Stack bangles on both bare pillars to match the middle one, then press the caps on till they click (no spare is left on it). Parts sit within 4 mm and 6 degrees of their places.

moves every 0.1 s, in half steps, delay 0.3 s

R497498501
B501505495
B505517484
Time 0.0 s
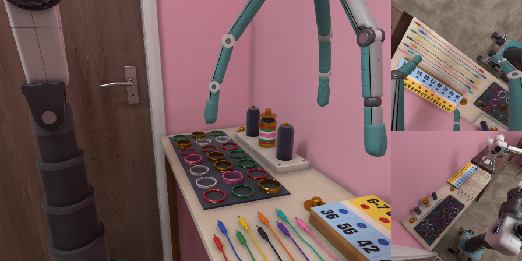C519 R527521322500600500464500593175t500404700i583548700m417548700e442453287

B510532471
B513540465
B511537467
B507524478
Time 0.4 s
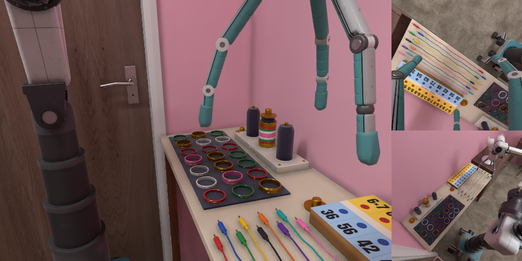C519 R524522321500600501467499594175t500404700i583548700m417548700e439453289

hold
hold
hold
hold
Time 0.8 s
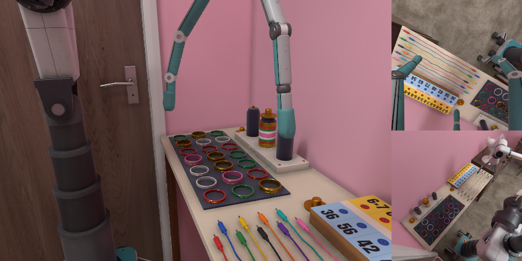C519 R513519331500600499474501597175t500404700i583548700m417548700e426453301

hold
R495490515
hold
hold
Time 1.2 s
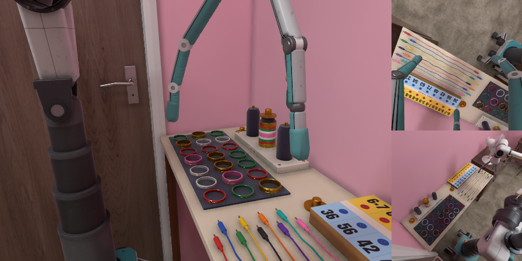C519 R515522324500600501474499597175t500404700i583548700m417548700e426453300

hold
hold
hold
hold
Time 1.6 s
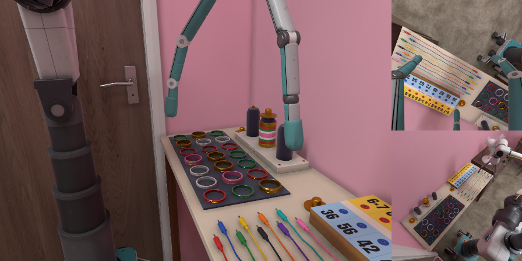C519 R514520327500600500474500597175t500404700i583548700m417548700e426453301

hold
hold
R500500506
R507508515502498501500
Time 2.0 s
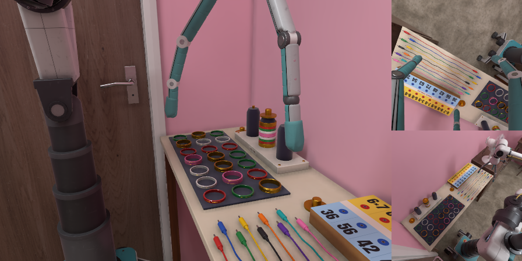C519 R514521327500600500474500597175t500404700i583548700m417548700e426453301

R519520530504496501500e528518499
R531534550506494502500e547532500
R544546571508492501500e565544502
R553556594508490501500e585552507
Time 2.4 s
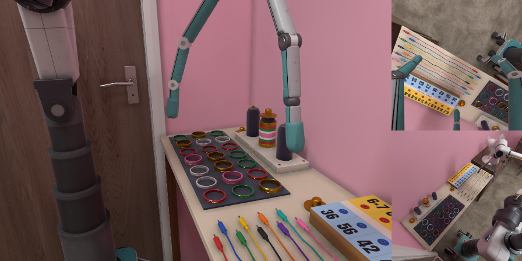C519 R515522329499600501473499596175t500404700i583548700m417548700e428454301

R562562616508488501500e601552515
R566564635508484503500
R568564652506482502500
R564560664504480501500
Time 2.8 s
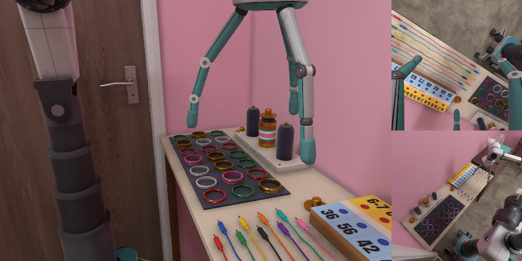C519 R522529339498600505470495595175t500404700i583548700m417548700e436459301

R559554671502478501500
R552546672499476497500e631532567
R544538667497476497500e625504573
R538528659494478494500e615486576
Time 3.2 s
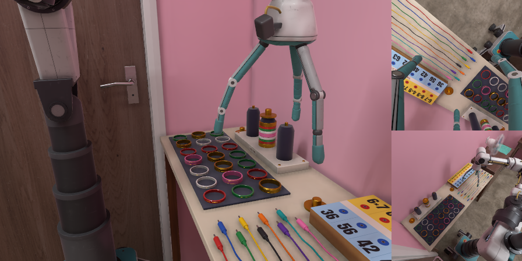C519 R533540363496600507460492591175t500404700i583548700m417548700e456468306

R528520644494480494500e600488575
R521514625492482493500e584490569
R514510603494484494500e567488561
R509506580494486494500
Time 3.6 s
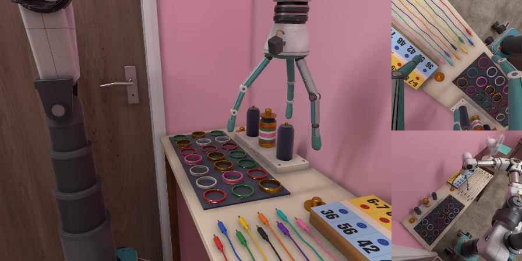C519 R541546389496600505449494586175t500404700i583548700m417548700e477472318

R505502555
R503500533497494497500
hold
hold
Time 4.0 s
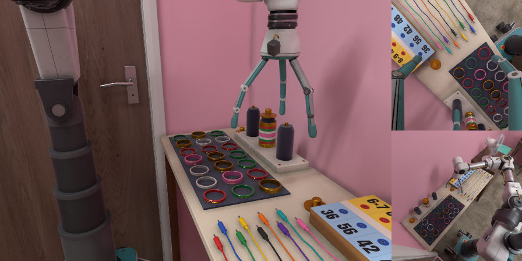C519 R544548406499600500441500581175t500404700i583548700m417548700e492470330

hold
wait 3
R494496504
hold
R494496504
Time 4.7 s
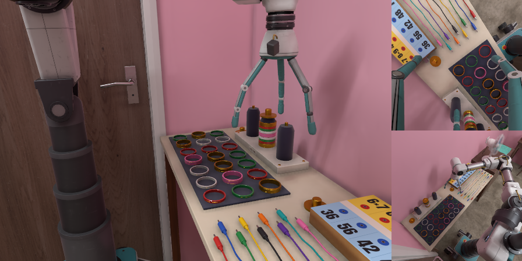C519 R544549407500600500440500580175t500404700i583548700m417548700e493470332

hold
hold
R497518508500502500500t500501500i499499500m501499500
R500544517500506500500t500507500i494497500m506497500
R501578526500508500500t500512500i490494500m510494500
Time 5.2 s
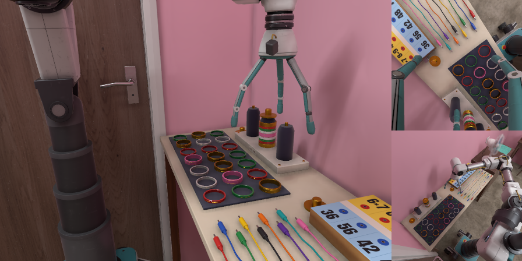C519 R544548408500600500440500580175t500404700i583548700m417548700e493470332

R505600534500508500500t500511500i490495500m510495500e521536529
R506616536500508500500t500511500i491495500m509495500e521542531
R505622538500508500500t500511500i491495500m509495500e521550535
R504622536501510498500t500511500i491494500m509494500e522554540
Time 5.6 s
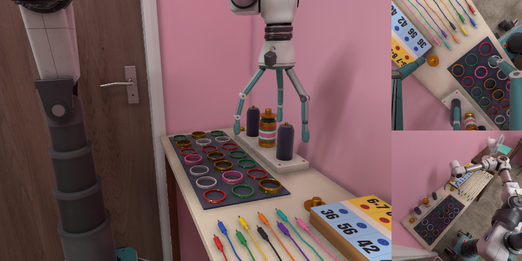C519 R544556410500600500442500582159t500414700i574543700m426543700e494472333

R503620533501510498500t500511500i491494500m509494500e517554536
R502602524501508498500t500511500i491494500m509494500
R500580517501508498500t500511500i490495500m510495500
R499548508t500511500i490495500m510495500
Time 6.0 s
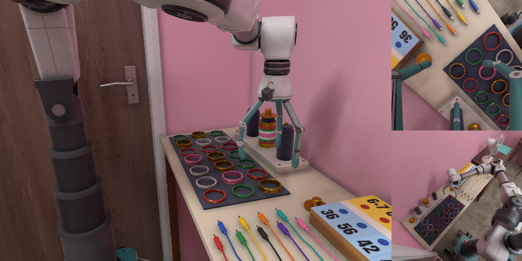C519 R546576416499600499446500584131t500429700i562536700m438536700e498480340

R498524506t500511500i490495500m510495500
Rt500511500i490494500m510494500
Rt500512500i490494500m510494500
R497498501500500500500t500512500i490494500m510494500
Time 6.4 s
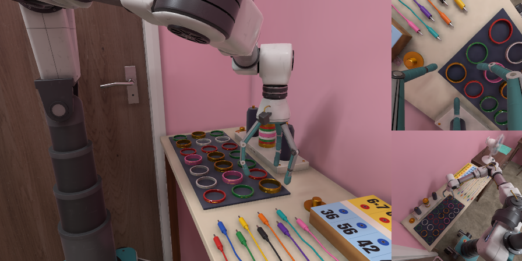C519 R546588418500600500450500587101t500444700i550529700m450529700e500486344

Rt500501500i498499500m502499500
Rt500514497i482490496m518490496
Rt500503500i498499500m502499500
Rt500506499i493496499m507496499
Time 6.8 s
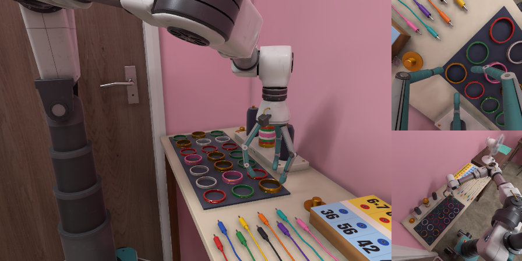C519 R546589418500600500450500587071t500460700i537522700m463522700e500487344

R498498499t500496501i505502501m495502501
R499504497i502501501m498501501
R499512497
R499524497
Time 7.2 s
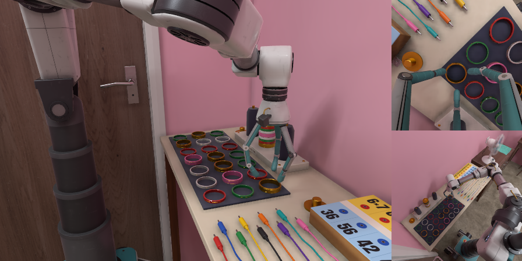C519 R546589418500600500450500587056t500466699i529517699m471517699e500487344

R500532500
R497538501
R497534501
R497522501
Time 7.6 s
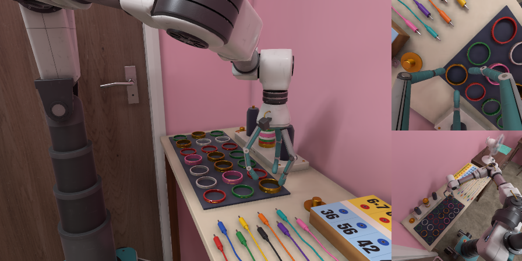C519 R546591418500600500450500587062t500463699i533519700m467519700e500488345

hold
hold
Rt500504500i496498500m504498500
Rt500505500i495497500m505497500
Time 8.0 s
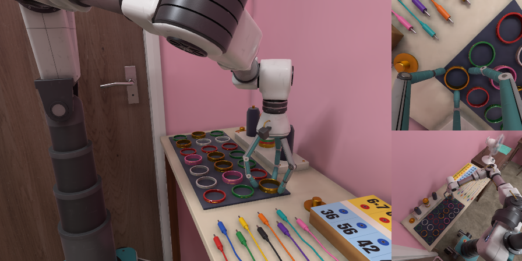C519 R546597418500600500450500587062t500463699i533519700m467519700e500490346

Rt500505500i495497500m505497500
Rt500501500i497498499m503498499
Rt500506499i491495498m509495498
Rt500511497i486492496m514492496
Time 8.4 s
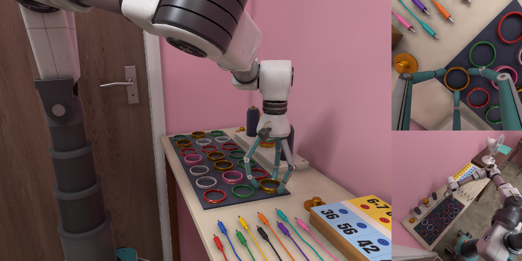C519 R546597418500600500450500587055t500466700i530517700m470517700e500491346

Rt500513497i484491496m516491496
hold
Ri484490496
hold
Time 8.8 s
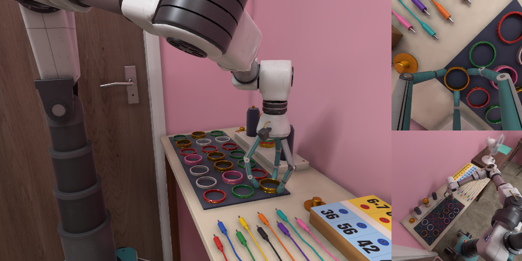C519 R546597418500600500450500587053t500468699i529517699m472517699e500491346

hold
R500472506
R502446511
R512416530
R523402549e525462526
R534396570e536460547
R540398583e541462562
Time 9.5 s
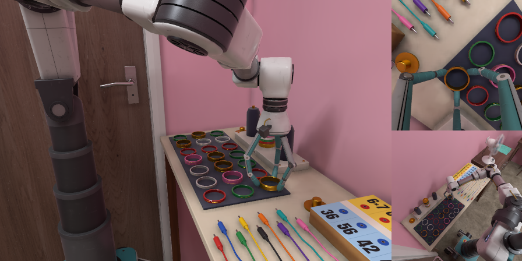C519 R547594418500600500450500587053t500468699i528517699m472517699e500489346

R544402589e542464571
R546406591
R547406594
R546410596
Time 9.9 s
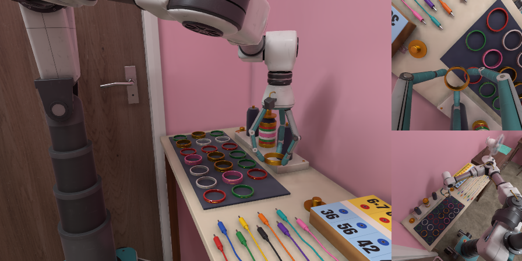C519 R552579427500600500450500587053t500468699i528517699m472517699e505483351

R547418598
R548434596
R538470578
R525506554
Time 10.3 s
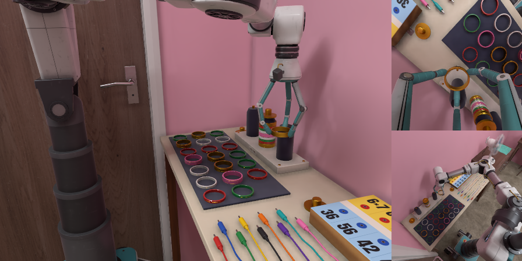C519 R559565442500600500450500587053t500468699i528517699m472517699e512478364

R511520528
hold
hold
hold
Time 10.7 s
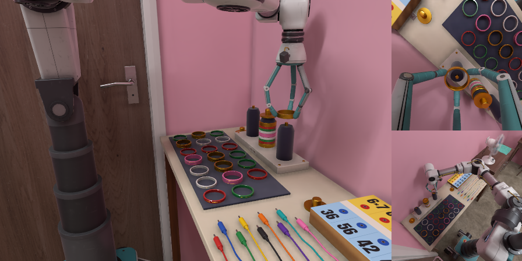C519 R567559455499600500450500587053t500468699i528517699m472517699e516477380

hold
R496518501
R496538501e499514504
R496558501
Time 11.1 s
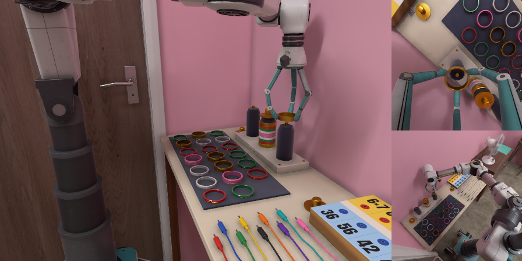C519 R567560456500600500450500587053t500468699i528517699m472517699e516477380

R497568501
R496580501
R496590501
R497596501
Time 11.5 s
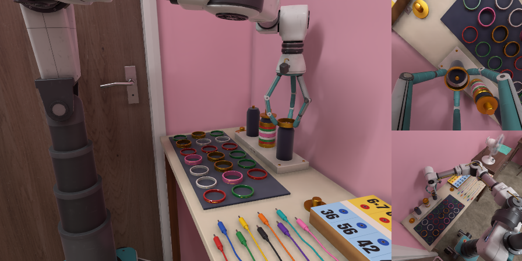C519 R567566456500600500450500587053t500468699i528517699m472517699e516479381

R497596501
R497586501e493542519
R497570501t500508498i488492497m512493497e494532517
R497544501t500503499i496497499m504498499
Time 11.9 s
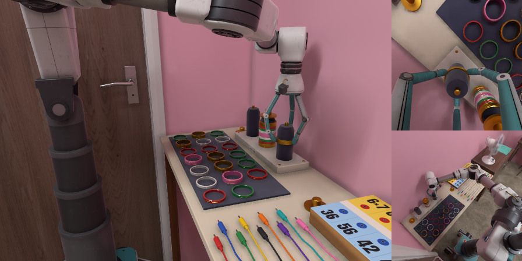C519 R567581456499600500450500587053t500468699i528517699m472517699e515486383

Rt500499500i501500500m499500500
Rt500499500i501501500m499501500
Rt500498500i501501500m498501500
Rt500498500i502501500m498501500
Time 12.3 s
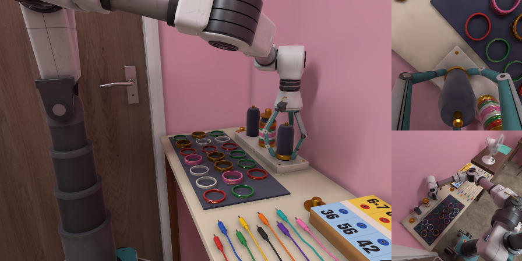C519 R567592456499600500450500587054t500467699i529517700m471517699e514492385

Rt500496500i504502500m496502500
hold
hold
Rt500499501
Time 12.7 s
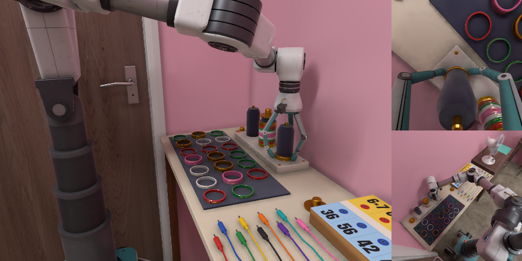C519 R567592456500600500450500587059t500464699i531518700m469518699e514492386

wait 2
R498470499
R497438501
R497400501
R496376501t500501500i499500500m501500500
R496360499500504500500t500505499i494496499m506496499e509434476
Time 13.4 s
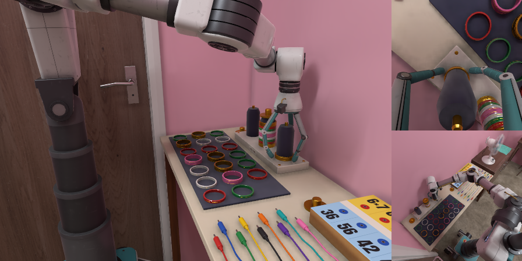C519 R567592456500600500450500587065t500461700i534520700m466520699e514492385

R488362493500506500500t500501500i499499500m501499500e506434470
R463388474500508500500e498444446
R432426454499508502500e486466421
R411480436499510502500e477488404
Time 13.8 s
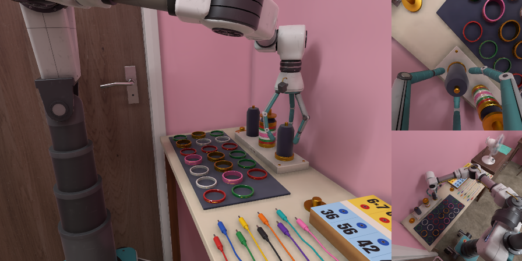C519 R567575456500600500450500587061t500463699i532519699m468519699e515484381

R403524428499510502500
R406566432499510502500
R416590440499510502500
R432610454500508500500
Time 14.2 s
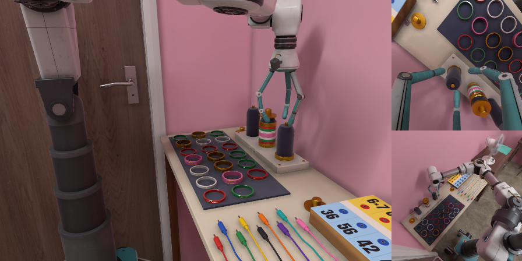C519 R559561450500600500454500589062t500462700i532519699m468518699e514477370

R448620466500508500500
R465612479500508500500
R481592489500510500500
R491558497e495524502
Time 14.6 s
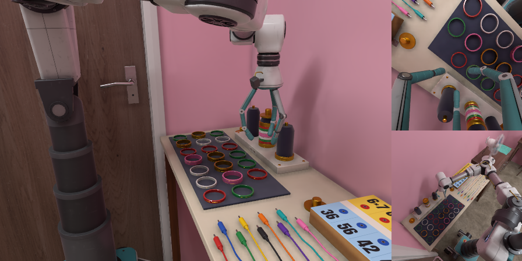C519 R546573440500600500459500591062t500462700i533519699m468518699e509483358

R496528501
hold
hold
R497498501
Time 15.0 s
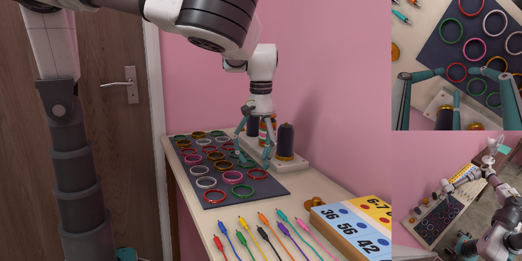C519 R541590437500600500464500593062t500462700i533519699m468518699e506490357

hold
R497504501
R498520499
R498532499
R498536499
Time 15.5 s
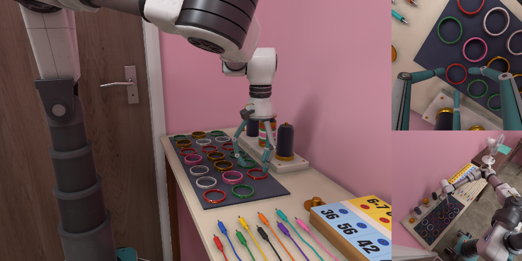C519 R541591437500600500464500593062t500462700i533519699m468518699e506490357

R497528501
R497518501
hold
hold
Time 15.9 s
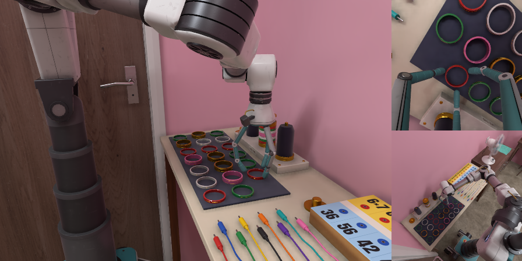C519 R541596437500600500464500593062t500462700i533519699m468518699e506492357

Rt500505500i496498500m504498500
hold
Rt500505500m504498500
Rt500505500i496497500m504498500
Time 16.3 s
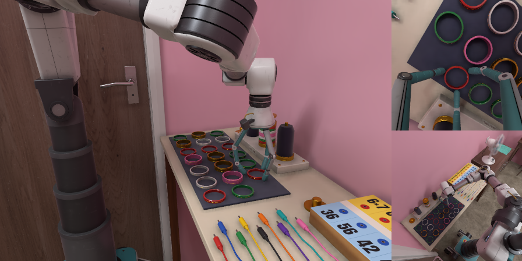C519 R541597437500600500464500593062t500463700i533519699m468519699e506494358

Rt500501500i499500500m500499500
Rt500505499i494496499m506496499
Rt500510497i488493497m512493497
Rt500514497i483490496m517490496
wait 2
R497472501498496499500
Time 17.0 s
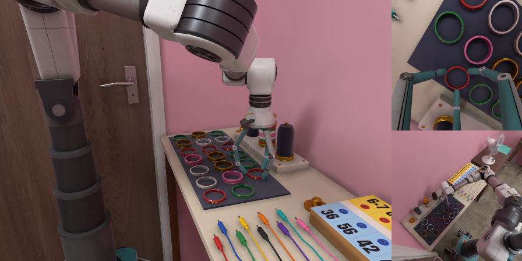C519 R541597437500600500464500593054t500467699i530517699m471517699e506494358

R499440502498494499500t500511497m516491496
R506402506500492500500
R512378513500492500500e511442493
R525366524500490500500e517436506
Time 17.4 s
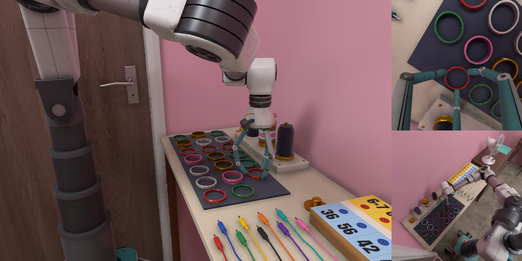C519 R541597437500600500464500593053t500468699i529517699m472517699e506493358

R538368535499490502500e522438523
R557380548499490502500e528448546
R574398561499490502500e533452567
R587418570498490499500
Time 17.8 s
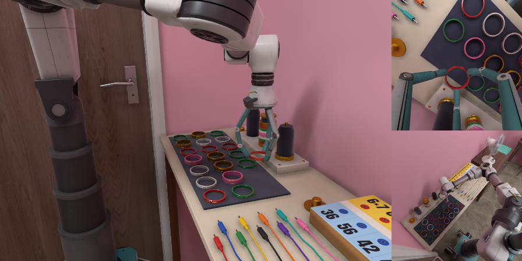C519 R544580438500600500460500592053t500468699i529517699m472517699e507486357

R593438577498490499500
R582466568498490499500
R564490553500492500500
R538504531501494498500
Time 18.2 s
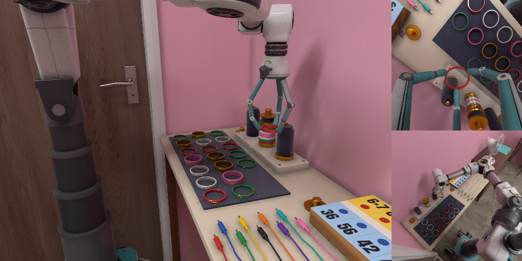C519 R554563446499600500455500589053t500468699i529517699m472517699e512477366

hold
hold
hold
hold
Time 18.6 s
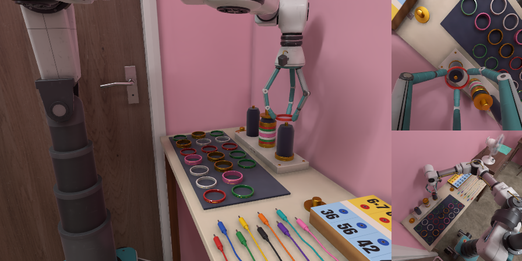C519 R566560456499600499451500587053t500468699i529517699m472517699e516476380

R497520501
R496544499i484491496m517491496
R496570499
R497584501
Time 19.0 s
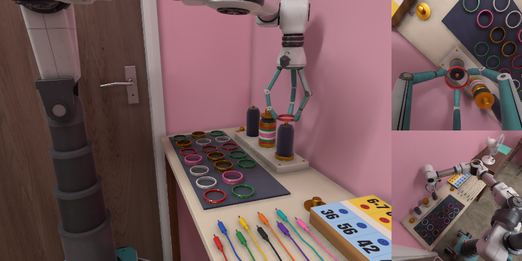C519 R567560456500600500450500587053t500468699i529517699m472517699e516477380

R497596501e496544518
R497602501
R496598501
R496582501t500508499i488493497m513493497
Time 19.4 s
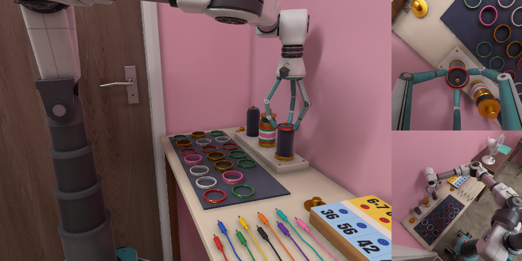C519 R567571456500600500450500587053t500468699i529517699m472517699e515483382

R496554501t500503500i496498499m504498499
R497526501t500499500i501500500m499500500
Rt500499500i501501500m499501500
Rt500498500i501501500m499501500
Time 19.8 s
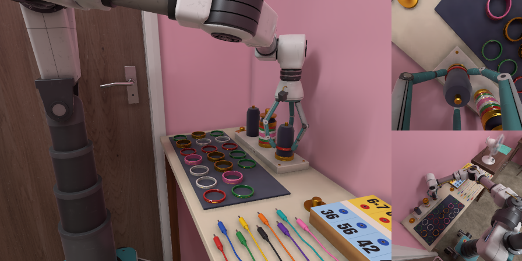C519 R567585456499600500450500587053t500468699i529517699m472517699e515489384

Rt500498500i502501500m498501500
R497498501t500497500i503502500m497502500
Rt500497500i502501500m497502500
Rt500497500m498501500
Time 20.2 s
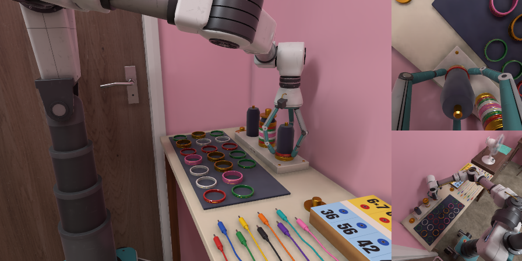C519 R567589456500600500450500587057t500466699i531519699m470518699e514491385

hold
Ri501500500m499500500
hold
hold
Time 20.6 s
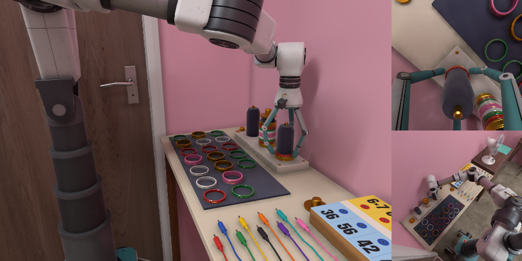C519 R567589456500600500450500587065t500461699i534520699m466520699e514491385

R497470501
R497440501
R499402502
R496380501t500501500i499499500m501499500e509440480
R478376501500504500500t500504500i495497499m505497499
R458390499500506500500t500501500i499499500m501499500
R426444499499510502500
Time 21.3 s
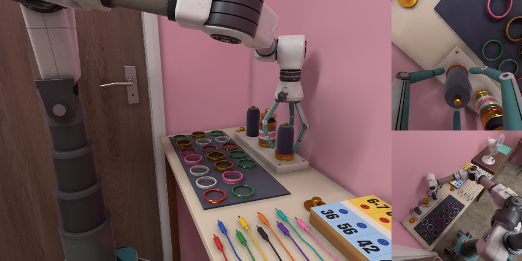C519 R567582456500600500450500587065t500461699i534520699m466520699e515488383

R403502499499510502500
R390552498499510502500
R390580498499512502500e485538465
R398594499500512500500e484546473
